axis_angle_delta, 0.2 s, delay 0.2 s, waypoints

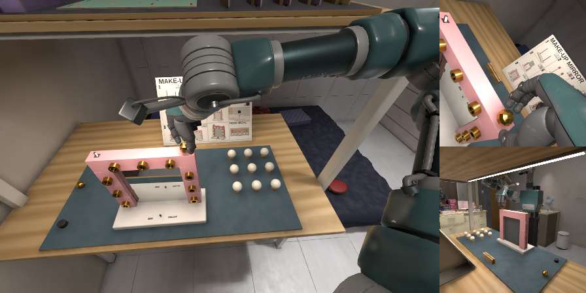R 447 -39 300, 0 -1 -100, 96 29 0, 32, tips 15 23 124, 24 71 126, 6 70 125, -10 40 66, -21 39 59. Base. Head -17 45. Camera 131 -28 593, 68 -21 -71, -29 -96 0

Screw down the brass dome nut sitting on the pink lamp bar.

position: 0.3 0.0 -1.2; rotation: 0.02 0.01 1.00 24.4; gripper: 3.2; thumb: 0.0 0.0 0.0; index: 0.1 0.0 0.0; middle: 0.0 0.0 0.0; ring: 0.0 0.0 0.0; little: 0.0 0.1 0.0
base: -0.1 0.0 0.0
